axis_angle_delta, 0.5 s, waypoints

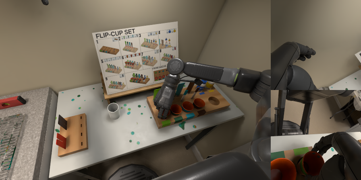R 322 -249 81, 0 1 -100, -73 69 1, 45, tips 14 16 125, 24 75 126, 6 75 125, -10 43 56, -22 42 51. L 582 91 513, 0 0 -100, -100 0 0, 96, tips 15 12 123, 21 -106 124, 4 -106 125, -13 -107 122, -28 -104 102. Base. Head -17 50. Camera 70 -24 617, 61 -19 -77, -29 -96 0

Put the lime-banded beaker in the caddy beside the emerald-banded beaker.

right position: -0.1 0.0 -1.3; gripper: 3.0; thumb: 0.0 1.2 -0.1; index: -0.1 -0.6 -0.1; middle: 0.0 -0.6 -0.2; ring: 0.0 -0.1 0.0; little: 0.0 0.0 0.0
left position: 0.0 0.0 0.0; rotation: -0.99 0.12 0.00 0.1
base: 0.0 0.0 0.0
head: 0.0 -0.1
